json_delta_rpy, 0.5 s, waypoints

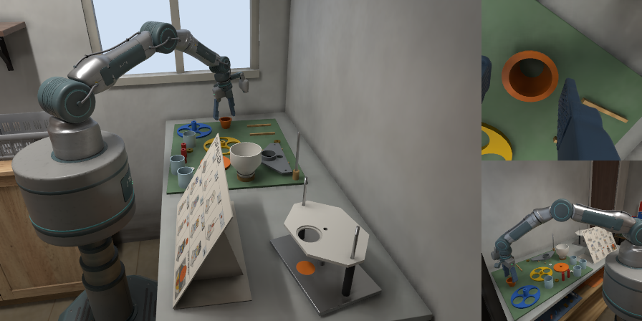R 594 529 79, 20 5 -98, 95 23 21, 72. Base. Camera 412 -1104 733, 12 86 -49, 99 -14 -1

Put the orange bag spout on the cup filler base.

{"arm": {"position": {"x": -1.1, "y": 0.0, "z": -19.9}, "rotation": {"roll": 0.1, "pitch": -0.3, "yaw": 0.0}}}
